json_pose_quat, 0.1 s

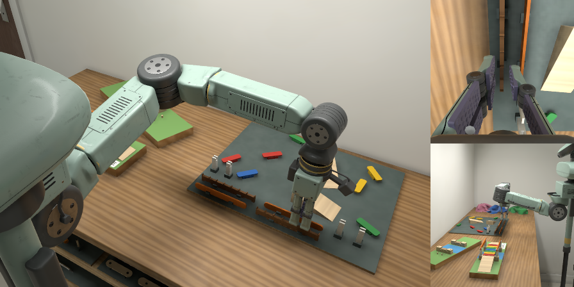R 553 -401 61, 0 0 -100, 99 -11 0, 19. Base. Camera -66 -453 693, 74 32 -60, 41 -91 2
{"arm": {"position": [0.553, -0.401, 0.061], "rotation": [0.000, 0.745, 0.667, 0.002], "gripper": 0.019}, "base": [0.000, 0.000, 0.000]}

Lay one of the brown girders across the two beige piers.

{"arm": {"position": [0.553, -0.403, 0.057], "rotation": [0.002, 0.746, 0.666, 0.001]}}
